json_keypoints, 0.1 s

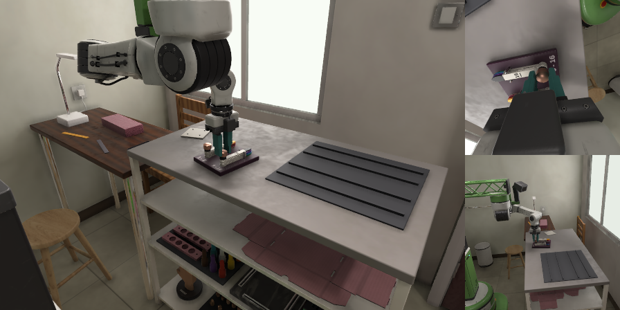R 579 145 920, 0 0 -100, -98 22 0, 26. Base. Camera -81 -412 1321, 71 56 -44, 61 -79 -1
{"arm": {"points": [578.9, 144.3, 1039.5, 601.8, 139.7, 919.5, 556.4, 149.7, 919.5]}, "base": [0.0, 0.0, 0.000]}

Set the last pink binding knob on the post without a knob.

{"arm": {"points": [578.9, 144.6, 1039.3, 594.3, 131.2, 919.3, 564.1, 158.5, 919.3]}, "base": [-0.1, 0.0, 0.000]}
